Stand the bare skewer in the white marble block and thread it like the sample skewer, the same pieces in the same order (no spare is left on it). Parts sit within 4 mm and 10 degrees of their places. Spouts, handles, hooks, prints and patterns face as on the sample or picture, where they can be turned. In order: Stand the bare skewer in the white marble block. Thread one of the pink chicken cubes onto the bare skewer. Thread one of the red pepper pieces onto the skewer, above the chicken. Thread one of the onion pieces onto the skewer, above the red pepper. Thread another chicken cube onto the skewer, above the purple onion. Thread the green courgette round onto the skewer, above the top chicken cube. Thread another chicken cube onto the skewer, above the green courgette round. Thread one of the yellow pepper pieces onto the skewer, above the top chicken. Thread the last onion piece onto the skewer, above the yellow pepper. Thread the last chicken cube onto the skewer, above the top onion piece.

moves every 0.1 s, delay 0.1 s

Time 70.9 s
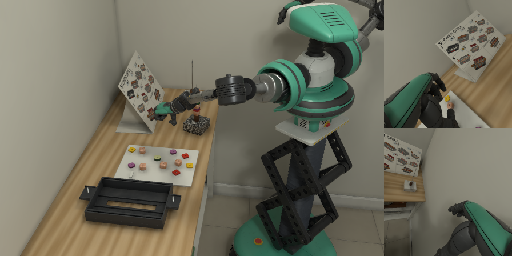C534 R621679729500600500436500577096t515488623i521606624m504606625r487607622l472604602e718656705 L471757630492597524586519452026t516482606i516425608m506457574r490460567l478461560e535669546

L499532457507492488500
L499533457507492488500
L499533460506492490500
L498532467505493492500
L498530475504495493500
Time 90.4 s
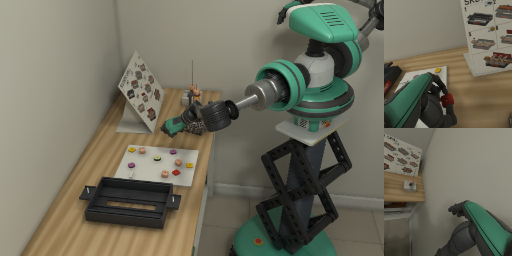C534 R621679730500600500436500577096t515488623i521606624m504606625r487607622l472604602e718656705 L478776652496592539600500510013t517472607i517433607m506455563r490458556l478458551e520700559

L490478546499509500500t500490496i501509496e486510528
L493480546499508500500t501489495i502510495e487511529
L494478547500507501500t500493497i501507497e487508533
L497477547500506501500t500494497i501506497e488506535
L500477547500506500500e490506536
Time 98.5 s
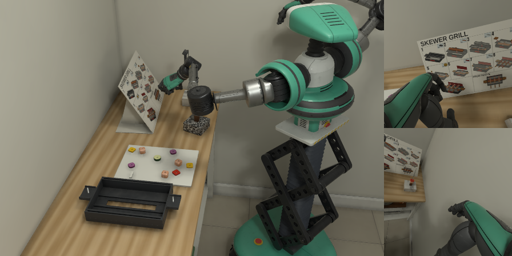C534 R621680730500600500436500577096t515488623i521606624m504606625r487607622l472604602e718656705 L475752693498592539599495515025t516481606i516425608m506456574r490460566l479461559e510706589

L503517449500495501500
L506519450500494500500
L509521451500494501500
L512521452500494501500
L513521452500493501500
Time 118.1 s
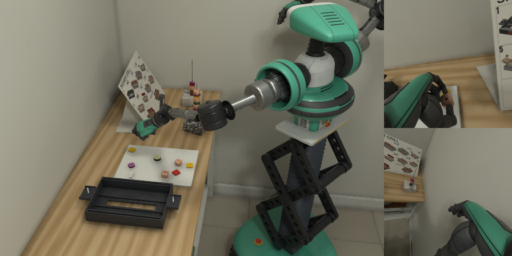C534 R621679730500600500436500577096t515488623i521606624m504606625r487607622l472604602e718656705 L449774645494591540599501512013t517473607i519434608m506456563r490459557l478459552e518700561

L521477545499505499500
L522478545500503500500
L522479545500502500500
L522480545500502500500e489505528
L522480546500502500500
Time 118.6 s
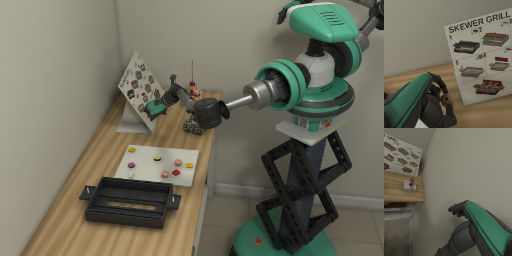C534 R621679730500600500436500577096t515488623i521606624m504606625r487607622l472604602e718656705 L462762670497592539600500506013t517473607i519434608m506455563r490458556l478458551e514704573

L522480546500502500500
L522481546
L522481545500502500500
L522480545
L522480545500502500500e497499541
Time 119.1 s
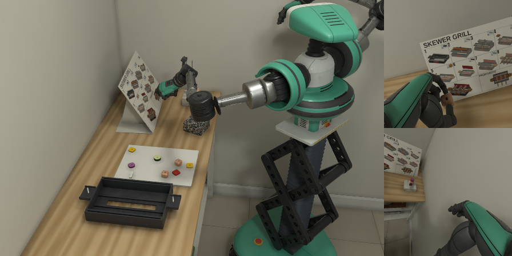C534 R621679730500600500436500577096t515488623i521606624m504606625r487607622l472604602e718656705 L475751694499592539600500502013t517473607i519434608m506455563r490458556l478458551e510707592

L522480546e499496543
L522481546500502500500e502496544
L523481546500502500500t502486494r500499499e505496544
L523480545500503500500
L523481545500504500500
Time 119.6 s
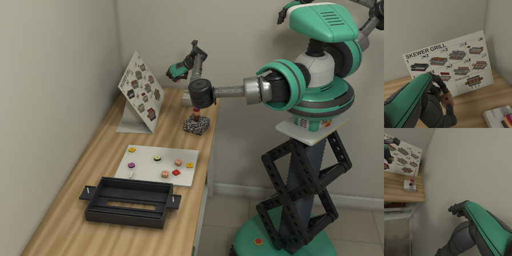C534 R621679730500600500436500577096t515488623i521606624m504606625r487607622l472604602e718656705 L488741719501592539600500498013t517473607i519434608m506455563r490458556l478458551e513704616

L522481544500505500500
L521482541500506501500
L520484537500506501500e514489532
L516487530500506500500
L512490522500505500500
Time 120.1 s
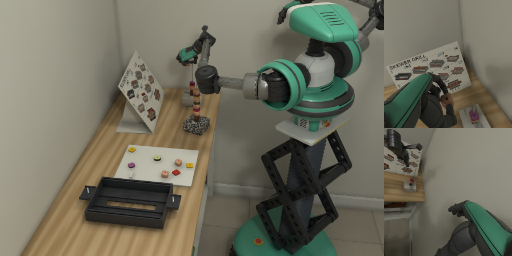C534 R621680730500600500436500577096t515488623i521606624m504606625r487607622l472604602e718656705 L500732741504593538599500488013t517473607i519434608m506455563r490457556l478458551e520700636

L508493514500504500500
L505496508
L502498504
hold
hold
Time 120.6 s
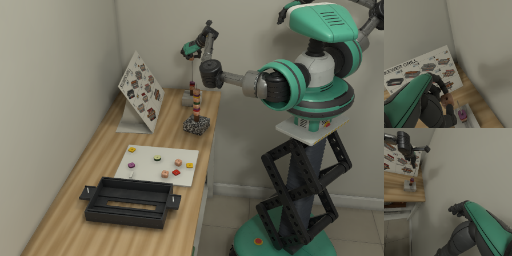C534 R621679730500600500436500577096t515488623i521606624m504606625r487607622l472604602e718656705 L504729747506593537599500483013t517473607i519434608m506455563r490457556l478458551e523699640

hold
hold
L500500499
L500500498
Lt503486494
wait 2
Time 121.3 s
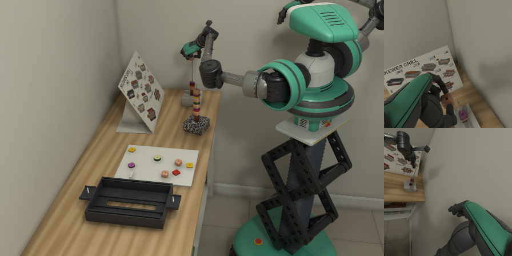C534 R621679730500600500436500577096t515488623i521606624m504606625r487607622l472604602e718656705 L503729746506593537599500484013t519473607i519434608m506455563r490457556l478458551e523699639

L502501508
L503503516
L502504515
L502506510
L501508505
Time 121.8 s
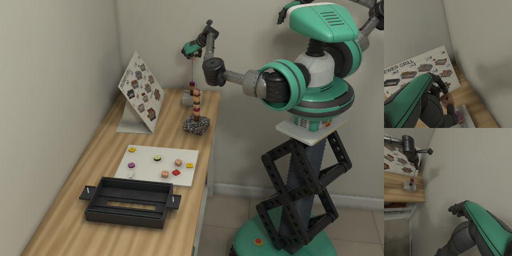C534 R621680730500600500436500577096t515488623i521606624m504606625r487607622l472604602e718656705 L505731752506593537599500484013t519473607i519434608m506455563r490457556l478458551e527699644

L500510501
L499511499
L500515499
L500519500
L500522501
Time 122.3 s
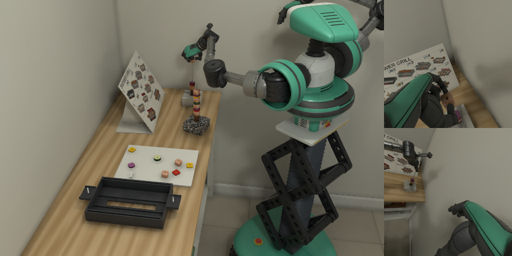C534 R621679729500600500436500577096t515488623i521606624m504606625r487607622l472604602e718656705 L505737752506593537599500483013t520473607i519434608m506455563r490457556l478458551e527702644

L499525500
L499527500e501509499
L500528500t499486495e501508499
L500527500
L500528500
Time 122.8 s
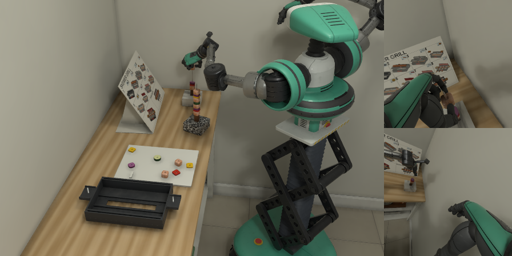C534 R621679729500600500436500577096t515488623i521606624m504606625r487607622l472604602e718656705 L505749753506593538599500484013t519473607i519434608m506455563r490457556l478458551e528706644

L500528500
L500528500
L500528500
L500527500
L500526500
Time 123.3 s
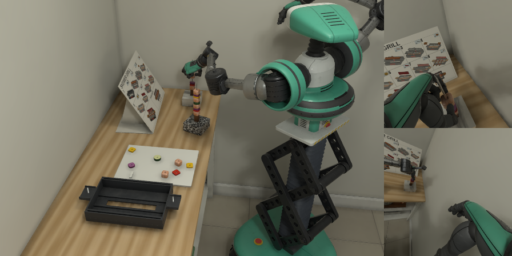C534 R621679729500600500436500577096t515488623i521606624m504606625r487607622l472604602e718656705 L504761753506593537599500484013t519473607i519434608m506455563r490457556l478458551e530712644

L501521500
L500516500
L500511499
hold
hold
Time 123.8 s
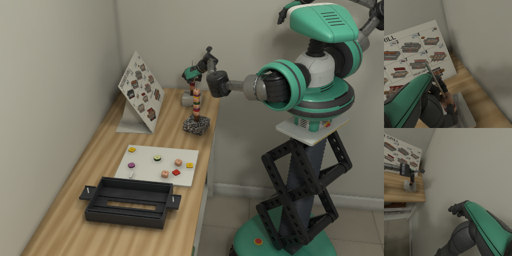C534 R621679729500600500436500577096t515488623i521606624m504606625r487607622l472604602e718656705 L504766752506592538599500484013t519473607i519434608m506455563r490457556l478458551e531714645

hold
hold
hold
hold
hold
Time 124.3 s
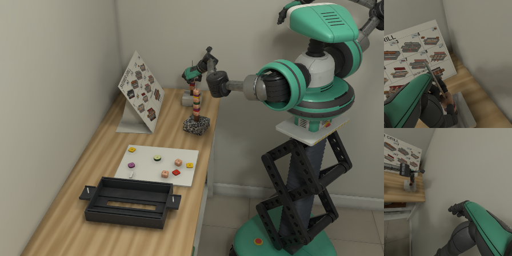C534 R621679729500600500436500577096t515488623i521606624m504606625r487607622l472604602e718656705 L504767752506592538599500484013t519473607i519434608m506455563r490457556l478458551e531714645

hold
hold
hold
hold
hold
L500504500
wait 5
L500501500t500492497i501509496
L500499500t500499500i500502500
L500499500t500501500i500499500
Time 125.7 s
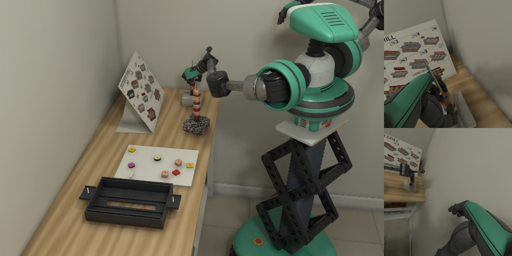C534 R621679729500600500436500577096t515488623i521606624m504606625r487607622l472604602e718656705 L504767753506593537599500484013t519473607i519434608m506455563r490457556l478458551e531714645

Lt500502500i500498500
Lt500503500i500498500
Lt500503500i500498500
Lt500504500i500497500
Lt499502500m500500501r500500501
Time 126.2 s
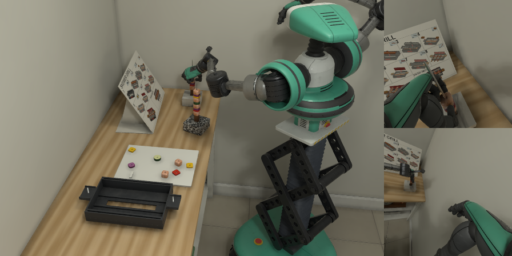C534 R621679730500600500436500577096t515488623i521606624m504606625r487607622l472604602e718656705 L504766752506593537599500484018t519477607i519431608m506455563r490457556l478458551e531714645

L500498499t499500500i499498500m500501505r500501504l500502504
L499495492m500502507r500501503l500501503
L498491484t499499500i498500500m500501507r500502506l501502506e484495483
L496486476m500500506r500501504l501500503
L493481470t499502500i499498500m500499504l500500503
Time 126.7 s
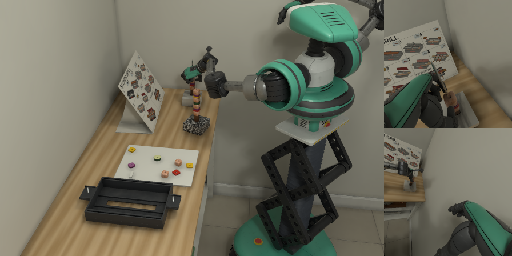C534 R621680730500600500436500577096t515488623i521606624m504606625r487607622l472604602e718656705 L504764748506593537599500484019t517477607i517429608m506457570r490459561l478460555e525712638

L486480463500497500500t499504500i499496500m500500503r500500502l500500502
L480480459500494500500m500500502r500500502
L477481457500493499500r500500502
L475481457500492499500r500500502l501500501e485491463
L474483456500492500500e487490463
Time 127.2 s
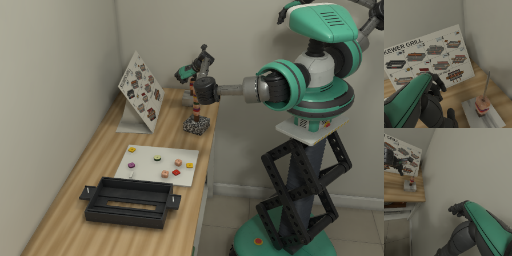C534 R621679730500600500436500577096t515488623i521606624m504606625r487607622l472604602e718656705 L494753727503592538600500493025t516481607i516425608m506457574r490459564l478460558e514709618

L474485455501492500500e490492462
L476490453501492500500l500501501e492494460
L477493452500493500500e495494460
L479500451500493499500e498496460
L481505451500493499500e501497458
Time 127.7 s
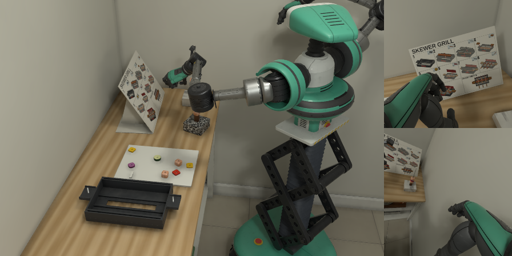C534 R621679730500600500436500577096t515488623i521606624m504606625r487607622l472604602e718656705 L479747702496592540600501507025t516481607i516425608m506457574r490459566l478461560e510706596

L485511451500494500500e503496459
L488513451500494500500
L491515450500495500500
L493517450500495500500
L495518450500495500500
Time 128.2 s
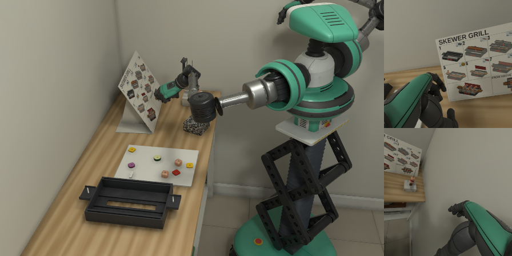C534 R621680730500600500436500577096t515488623i521606624m504606625r487607622l472604602e718656705 L471754675492591540598501518025t516481607i516425608m506457574r490459566l478461560e513703573

L496519450500496500500
L497519450500496500500
L498520451500496499500
L498520451500496499500
L498520451500496500500
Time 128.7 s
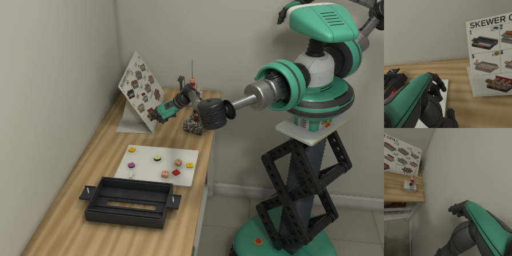C534 R621679730500600500436500577096t515488623i521606624m504606625r487607622l472604602e718656705 L469765648489591539596500526025t516481607i516425608m506457574r490459566l478461560e522696555

L498521451500496500500
L498521452500496500500
L498523458500497500500
L497525466500497500500
L497525476
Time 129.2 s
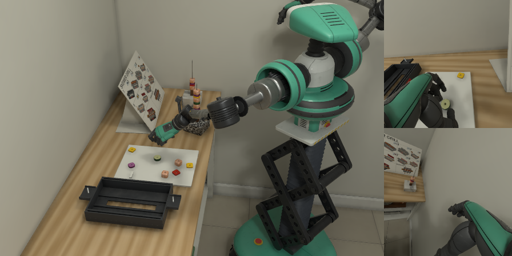C534 R621679729500600500436500577096t515488623i521606624m504606625r487607622l472604602e718656705 L467777623486591539594500533025t516481607i516425608m506457574r490459566l478461560e529689547

L497521484500499500500
L498515491500499500500
L499509495
L500504498
hold
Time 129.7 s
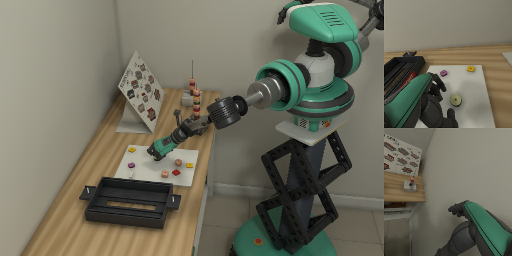C534 R621679730500600500436500577096t515488623i521606624m504606625r487607622l472604602e718656705 L465786617486591539594500535025t516481607i516425608m506457574r490459566l478461560e528690547

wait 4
L500499501
hold
hold
hold
L495504504i500501500
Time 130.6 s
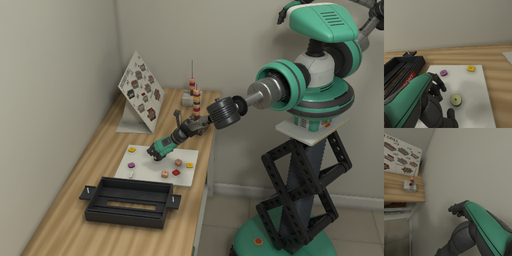C534 R621679730500600500436500577096t515488623i521606624m504606625r487607622l472604602e718656705 L466786617486591539594500535025t516481607i516425608m506457574r490459566l478461560e528690547

L491509508
L491513509t500499499
L492514508
L494513505
L497512503t500498500i500502500
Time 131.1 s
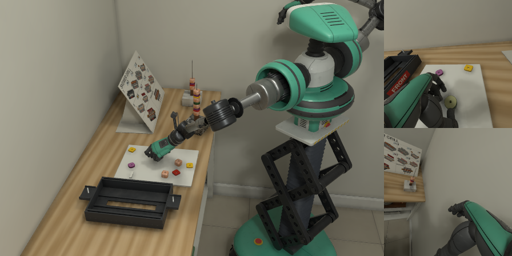C534 R621680730500600500436500577096t515488623i521606624m504606625r487607622l472604602e718656705 L462792621486591539594500534024t516480606i516426608m506457574r490459566l478461560e524696552

L500510501t500499500i501503499
L500508500t500494499i501507497m500500498r500500498l501499498
Lt500501500i500501499m500499500r500500501l501500500
Lt500495499i500504499m500500499r500500499l500500499
Lt500501501i499497502m500500501r500500501l500500501
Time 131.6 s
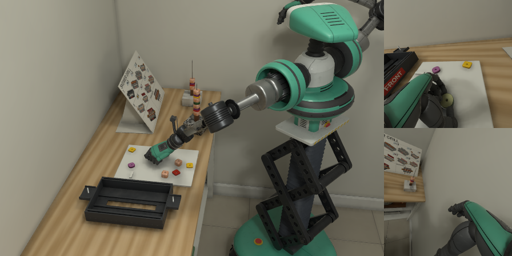C534 R621679730500600500436500577096t515488623i521606624m504606625r487607622l472604602e718656705 L461796621486591539594500535019t516478606i517430606m506456573r490460565l479461559e523698554

Lt501497501i500504502r500500501
Lt501500500i500502500r500500501
Lt500494498i501507497m500500497r500500498l500500498
Lt500493498i501507497r500500497l501500497
Lt500491498i501507498m500500497r500500497
